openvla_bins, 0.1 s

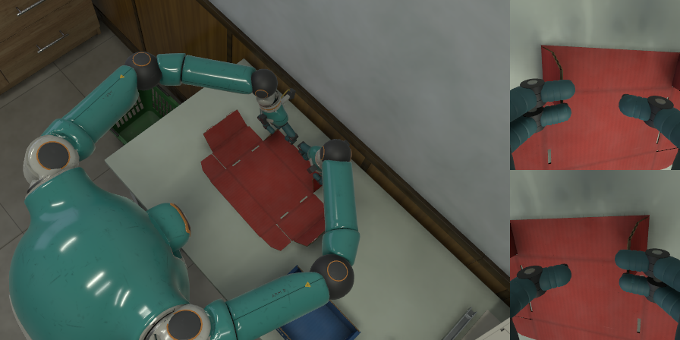R 161 -12 1456, -13 11 98, 62 79 0, 37, tips 0 -28 130, 12 24 131, -12 28 131. L 77 -101 1491, 24 49 84, 65 55 -52, 37, tips 0 28 130, 12 -24 131, -12 -28 131. Base. Camera 1401, 5 -40 -91

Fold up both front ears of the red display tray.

124 143 119 121 125 127 67 128 129 128 128 128 128 128 128 128 111 129 125 126 123 132 67 128 127 128 128 128 128 128 128 128 128 128 128
